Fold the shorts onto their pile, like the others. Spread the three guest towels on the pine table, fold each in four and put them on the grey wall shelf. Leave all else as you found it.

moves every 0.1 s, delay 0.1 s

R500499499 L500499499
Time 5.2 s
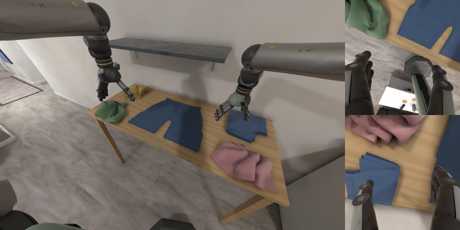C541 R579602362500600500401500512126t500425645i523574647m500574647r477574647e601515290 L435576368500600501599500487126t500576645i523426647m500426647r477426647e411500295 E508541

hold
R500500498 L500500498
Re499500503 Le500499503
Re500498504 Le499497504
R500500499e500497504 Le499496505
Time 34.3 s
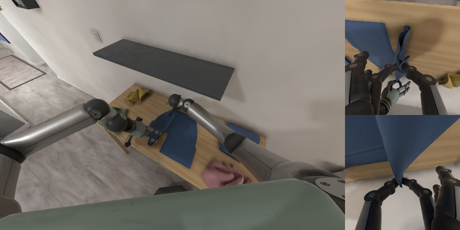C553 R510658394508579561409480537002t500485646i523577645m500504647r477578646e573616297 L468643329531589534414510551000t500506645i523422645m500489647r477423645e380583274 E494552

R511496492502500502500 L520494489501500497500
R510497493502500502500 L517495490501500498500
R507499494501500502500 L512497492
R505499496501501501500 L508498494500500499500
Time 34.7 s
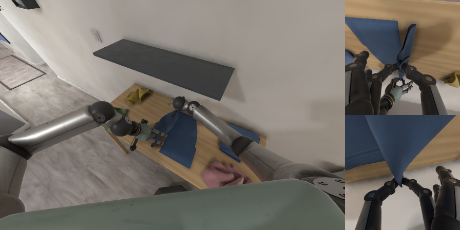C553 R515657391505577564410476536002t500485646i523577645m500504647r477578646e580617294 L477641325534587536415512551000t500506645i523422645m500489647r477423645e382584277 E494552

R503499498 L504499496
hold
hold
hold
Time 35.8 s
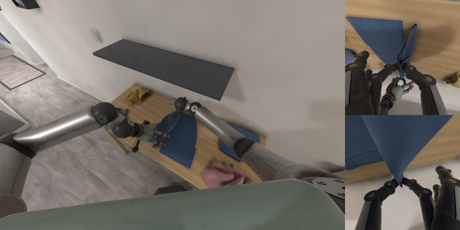C553 R516657390505577564410475537002t500485646i523577645m500504647r477578646e581617293 L479640323535587536415513551000t500506645i523422645m500489647r477423645e384585278 E494552

R508501496 L515503492499500501500e512490517
R509502495499500500500 L518505489499500501500e516491519
R510502495498500500500 L520507488499500502500e519497520
R510502495498500500500 L520507488e522497519
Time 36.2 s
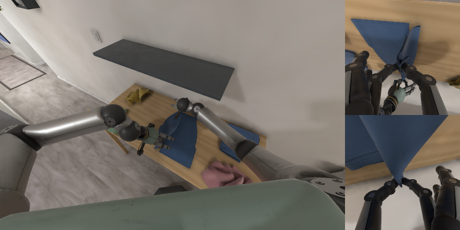C553 R520658388505577563411475537002t500485646i523577645m500504647r477578646e583619291 L486642320534588535415513551000t500506645i523422645m500489647r477423645e389581285 E494552

R510503495 L520508488498500501500e521496518
R510503496499500500500 L520508488498500501500e522492519
R509504496498500500500 L519509488498500502500e524492519
R508504495498500500500 L518510489e524498515
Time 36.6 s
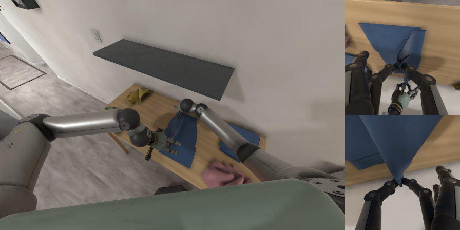C553 R524659387505579561411476538002t500485646i523577645m500504647r477578646e584620288 L495646315532589532415512551000t500506645i523422645m500489646r477423645e398579294 E494552

R509504495498500500500 L518510489499500501500e523503511
R509504495498500501500 L517510489498500501500e522500511
R508505495498500501500 L517511489497501501500e522496511
R508505496498500501500 L517512489497501501500e521502508
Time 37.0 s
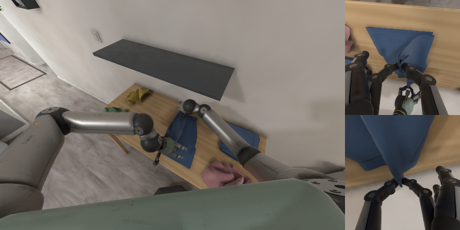C553 R527661385504581559411477538002t500485646i523577645m500504647r477578646e585622284 L502651311530590531414511550000t500506645i523422645m500489646r477423645e409579300 E494552

R508506496498500501500 L516512490497500500500e517507504
R507506496498500501500 L515514490497500500500
R507507496498500501500 L515515490497501500500
R507508496498500501500 L515515490497501500500
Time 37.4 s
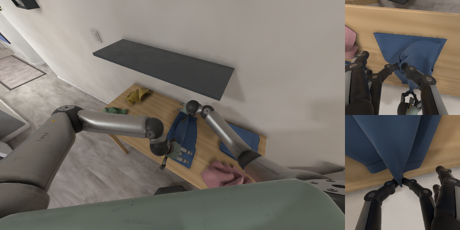C553 R531665384503583556411477539002t500485646i523577645m500504647r477578646e584624282 L510657307529592526415513550000t500506645i523422645m500489646r477423645e417581303 E494552

R508508496498500501500 L515515490497500500500
R507508496498499501500 L514516490497500500500
R507509496497499501500 L514517491498501500500
R506508496498500501500 L512516492498501500500
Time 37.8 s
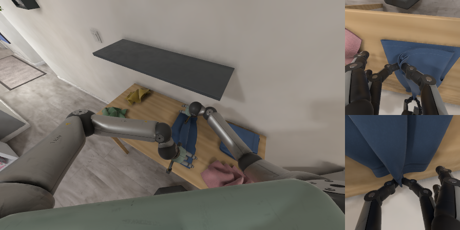C553 R534669382501585553411476539002t500485646i523577645m500504647r477578646e585625279 L516665303529593521415515550000t500506645i523422645m500489646r477423645e424586303 E494552

R504507497498500501500 L510514493498500500500
R503505498 L507510494498500500500
R502503498 L505507496
R501501498
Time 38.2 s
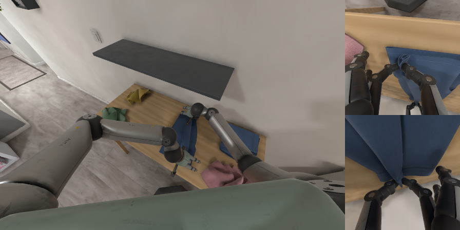C553 R536672381500586550411477539002t500485646i523577645m500504647r477578646e584626278 L521671300529594518415516550000t500506645i523422645m500489647r477423645e428591302 E494552

hold
hold
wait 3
R499499500 L499500498
L498500498
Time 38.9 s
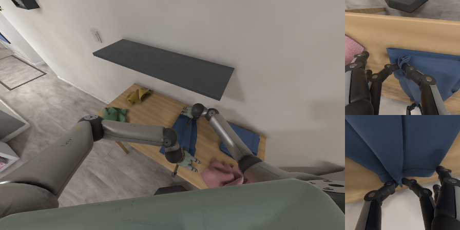C553 R537673381500586550411477539002t500485646i523577645m500504647r477578646e585626277 L522672300529594518415517550000t500506645i523422645m500489647r477423645e429592301 E494552

hold
R499499499 L499499499
hold
hold
L497500501
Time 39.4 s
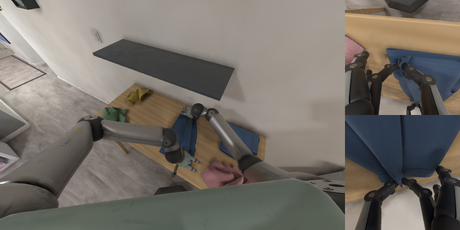C553 R537673381500586550411477539002t500485646i523577645m500504647r477578646e585626278 L522672300529594518415517550000t500506645i523422645m500489647r477423645e428592301 E494552

L493500502501500501500
L492500502502500501500
L492500503502500501500
L492501503502499501500
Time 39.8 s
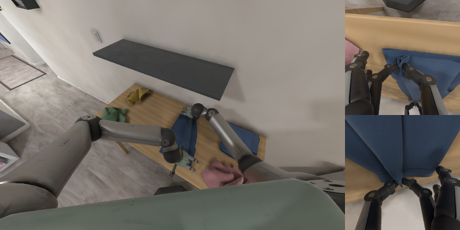C553 R537673381500586550411477539002t500485646i523577645m500504647r477578646e585626278 L519673301528594519415515551000t500506645i523422645m500489646r477423645e427591301 E494552

L493501502
L495500501501500501500
L498499500
hold
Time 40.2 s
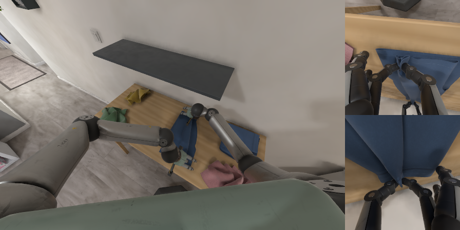C553 R537673381500586550411477539002t500485646i523577645m500504647r477578646e585626278 L517673302526594521414513550000t500506645i523422645m500489646r477423645e425591301 E494552

hold
Rt500515494m500480489r500500499 Lt500477485m500538476
Rt500507496i500507497m500491494r500507496 Lt500488491i500493497m500526485r500493497
Rt500492499i500514492m500512499r500514492 Lt500511499i500483490m500500497r500483491
Rt500482499i500519489m500527499r500519489 Lt500523500i500482489m500480500r500485491
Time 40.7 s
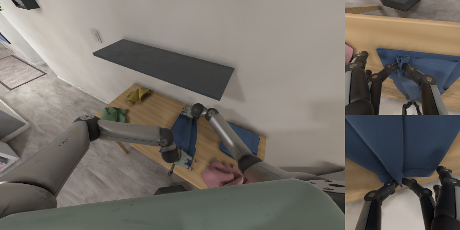C553 R537673381500586550411477539002t500485646i523578645m500505647r477578645e585626278 L517673302526594521414512550000t500506645i523421645m500489646r477421645e426591301 E494552

Rt500480500i500517489m500529500r500514491 Lt500527501i500486490m500475501r500487491
Ri500513490r500512491 Lt500524501i500488491m500476502r500490492
Rt500492500m500509500r500508493 Lt500513500m500489500r500490492
Rt500497500 Lm500497500
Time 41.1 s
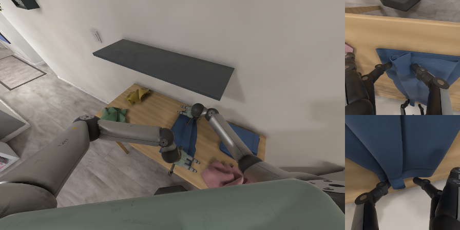C553 R537673381500586550411477539048t500467645i523600632m500533647r477599633e585626278 L517673302526594521414512550047t500532645i523400631m500467647r477402633e426591301 E494552

Ri500503498 Lm500501500
Ri500502498r500501499
Ri500504496
Ri500502498
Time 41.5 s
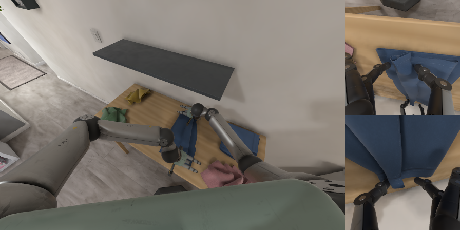C553 R537673381500586550411477539050t500465645i523600631m500533646r477602629e585626278 L517673302526594521414513550051t500535645i523398630m500467646r477398629e426591301 E494552

hold
hold
R501499498499500499500 L501499498500500499500
R503499497497501498500 L502499497499500498500
R505500495496501497500 L504500497498501496500
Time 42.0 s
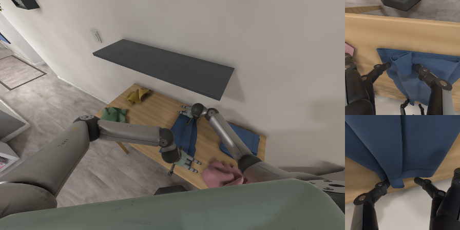C553 R537673381500587549411478540050t500465645i523602629m500533646r477602629e584626278 L517673302527594521415513550050t500535645i523398630m500467647r477398629e425591301 E494552

R506501493495501496500 L506500496498501495500
R508501491493502494500 L508499495498501494500e493500498
R509500490492502493500 L510498496497501494500e494501498
R509500490493501494500 L510498497498501495500
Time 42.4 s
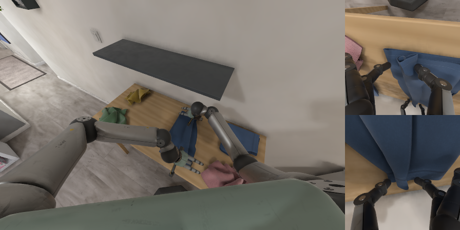C553 R541674378508591541411488543050t500465645i523602629m500533646r477602629e580627278 L521673300534592518417522551050t500535645i523398630m500467647r477398629e423592300 E494552

R508500489495501496500 L510499496498501496500
R508499487497501497500 L511499498499500497500
R507499486 L512499499
R507499485 L512499499
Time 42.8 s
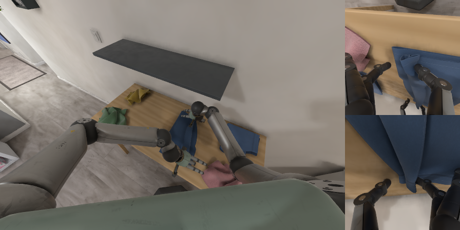C553 R545674373513593535411496545050t500465645i523602629m500533646r477602629e576629277 L526673300539591515418527551050t500535645i523398630m500467647r477398629e423593299 E494552

R506499484 L513499500
R505498483 L513499501
R504499482 L513499502
R504499483 L513499502
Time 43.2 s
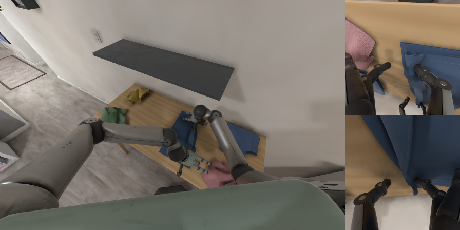C553 R547674366513593535411496545050t500465645i523602629m500533646r477602629e577632270 L531672300539591515418527551050t500535645i523398630m500467647r477398629e428594300 E494552

R505499483 L513499501
R507499482 L514498500
R508499482 L516498500
R509498481 L518498500
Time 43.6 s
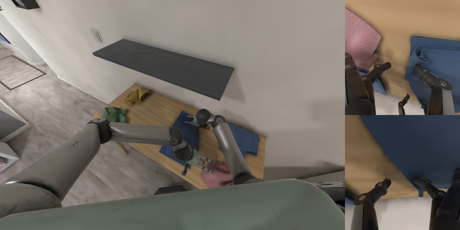C553 R550674359513593535411496545050t500465645i523602629m500533646r477602629e577634262 L538672301539591515418527551050t500535645i523398630m500467647r477398629e435595301 E494552

R510497481 L519497499
R511497481 L519496499e520496503
R510496481 L518496498
R509495483 L513495499
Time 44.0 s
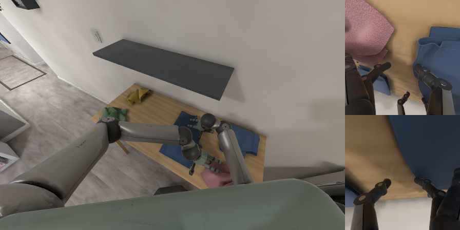C553 R555673351513593535411496545050t500465645i523602629m500533646r477602629e576636253 L546671302539591515418527551050t500535645i523398630m500467647r477398629e443595302 E494552

R508494486 L508494499
R506492488 L502490498
R504490490 L497487496
R504488491 L494483494
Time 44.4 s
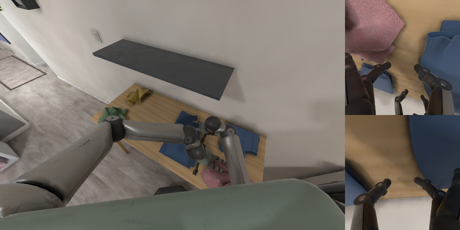C553 R559670345513593535411496545050t500465645i523602629m500533646r477602629e573637246 L549668301539591515418527551050t500535645i523398630m500467647r477398629e447593302 E494552

R504485492 L492479492
R503485493 L491477491
R502486494 L490478491
R501488496e482500503 L491483493
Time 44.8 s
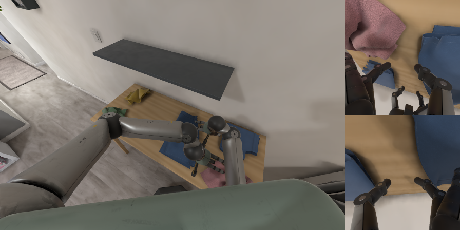C553 R561665342513593535411496545050t500465645i523602629m500533646r477602629e564638243 L546659298540591515418527551050t500535645i523398630m500467647r477398629e446591304 E494552

R500491498e487499504 L493488495
L496493497
R500498500
hold
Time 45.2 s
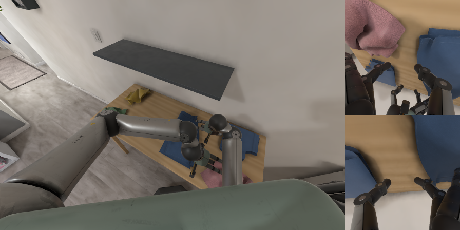C553 R561662342514593535411496545050t500465645i523602629m500533646r477602629e559638243 L544655296540591515418527551050t500535645i523398630m500467647r477398629e445588305 E494552

hold
R497499498500502501500 L494499501
R495498498500504501500 L489498503501500500500
R492498497501506502500 L482497506502499501500
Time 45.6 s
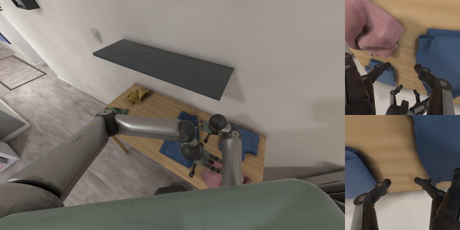C553 R561662342513593535412495547050t500465645i523602629m500533646r477602629e558638243 L542655297539591515418527551050t500535645i523398630m500467647r477398629e443588305 E494552

R490498497501509503500 L477496508502498501500
R488497496501511504500 L472495510501498501500
R487497496501512504500 L468495511501498501500
R486498496502512504500 L467495511502498501500
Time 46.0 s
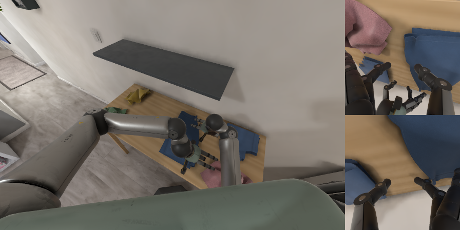C553 R556661341514593534420491559050t500465645i523602629m500533646r477602629e559638243 L532653301538591518417525549050t500535645i523398630m500467647r477398629e435587305 E494552

R487498496502512504500 L467495510502498501500
R488498496501512504500 L468495510502498501500
R487498496501512504500 L468496509502498501500
R487498497501512504500 L467497509502497501500e470490493
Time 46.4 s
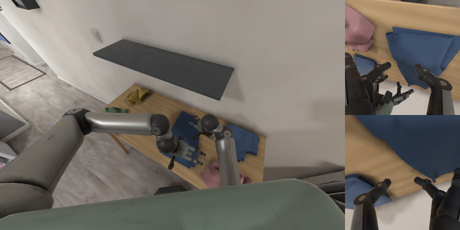C553 R551661339514593533433485573050t500465645i523602629m500533646r477602629e561638243 L517651306536591522415522547050t500535645i523398630m500467647r477398629e421584303 E494552

R487498497501512504500 L467497509502497502500e470490493
R488499497501512505500 L468498509502498502500
R488499497502512505500 L468498508502498501500
R488499496502512504500 L467499508502496501500
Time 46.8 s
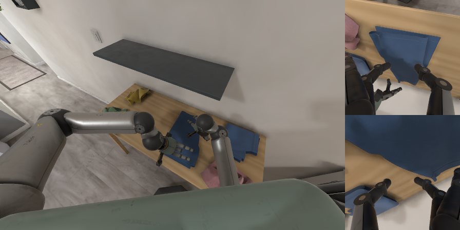C553 R546660338514594531449480584050t500465645i523602629m500533646r477602629e562638244 L503651310533591526413519545050t500535645i523398630m500467647r477398629e408581299 E494552

R488499497501511504500 L468499507502494501500
R488499497501511504500 L468499507503493501500
R488499497501511504500 L468499506503492501500
R489500497501511504500 L467500506503492501500
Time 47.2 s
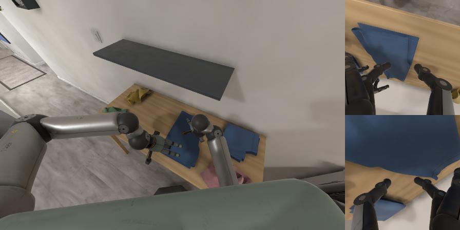C553 R540660337514594531466476591050t500465645i523602629m500533646r477602629e563638245 L488650314529590532409516537050t500535645i523398630m500467647r477398629e395579292 E494552

R489500497500510505500 L467500506502492501500
R489500497500510504500 L467499505502492501500
R489500497501511504500 L468499504503492501500e477492480
R489500498501511504500 L467500504503491501500
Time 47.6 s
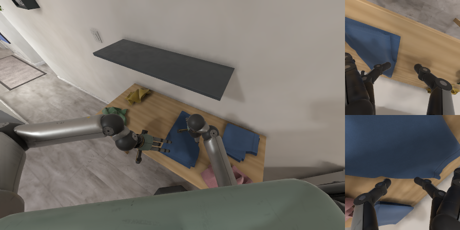C553 R536660336513595529480474595050t500465645i523602629m500533646r477602629e563638246 L475650316524589538405514527050t500535645i523398630m500467647r477398629e384577283 E494552

R489499498501511504500 L467499504503491501500
R489499498501511504500 L467499503503492501500
R490500498501511505500 L467499503502492501500
R490500498501511505500 L467499503502492501500
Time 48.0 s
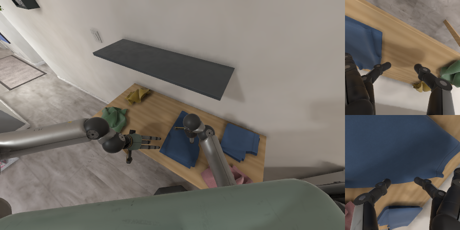C553 R530660335512595528501472596050t500465645i523602629m500533646r477602629e563638248 L458650318517588545402512514050t500535645i523398630m500467647r477398629e375574272 E494552

R490501498501511504500 L468500502503492501500
R490501498501511504500 L467500501503492501500
R490501498501510504500 L467499501503492501500
R491500498501509504500 L470499501502493501500
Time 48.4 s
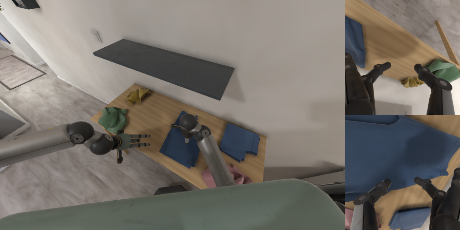C553 R526661335511596527517472594050t500465645i523602629m500533646r477602629e563638249 L445650320511587549401510503050t500535645i523398630m500467647r477398629e367571259 E494552

R493500498500508503500 L475499500502494501500
R495500499500506502500 L482499500502495500500
R497500499500504502500 L488499500501496500500
L494499500
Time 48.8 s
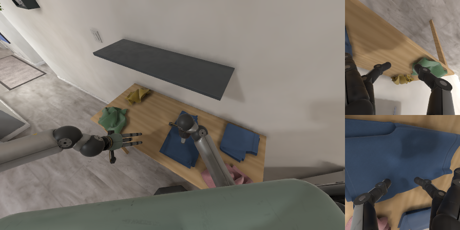C553 R522661334510596526530472591050t500465645i523602629m500533646r477602629e563638251 L432650320505585552401510493050t500535645i523398630m500467647r477398629e363568249 E494552

R501500499500501501500
hold
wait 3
R501500499 L502499499
R502500499
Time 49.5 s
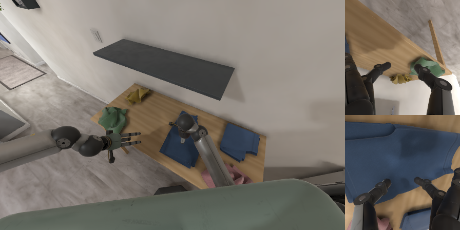C553 R522661334509596526532473591050t500465645i523602629m500533646r477602629e562638250 L431650320504585552401509492050t500535645i523398630m500467647r477398629e362568248 E494552

L502499499
hold
hold
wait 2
B500501499
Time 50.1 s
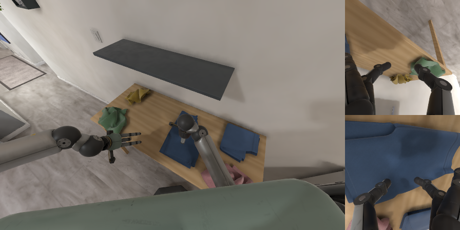C553 R522661334509596526532473591050t500465645i523602629m500533646r477602629e562638250 L432650320504585552401509492050t500535645i523398630m500467647r477398629e363568248 E494552

R500499500 B500502497
R499499500500499500500 B501502496
B501503495
R500500500500498500500 B501504493
